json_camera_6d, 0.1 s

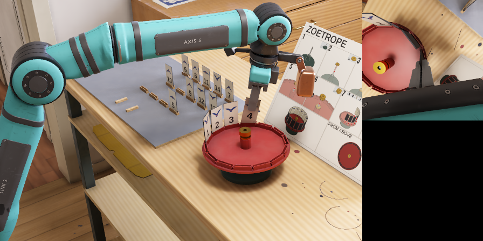R 182 -39 1537, -13 84 53, 15 -51 85, 1. Camera 888, -8 -86 -51
{"arm": {"position": [0.182, -0.039, 1.537], "rotation": [-0.980, -0.189, 0.059, 0.149, -0.511, 0.847], "gripper": 0.001}}

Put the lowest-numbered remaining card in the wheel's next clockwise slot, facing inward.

{"arm": {"position": [0.183, -0.037, 1.538], "rotation": [-0.979, -0.191, 0.077, 0.166, -0.510, 0.844], "gripper": 0.000}}
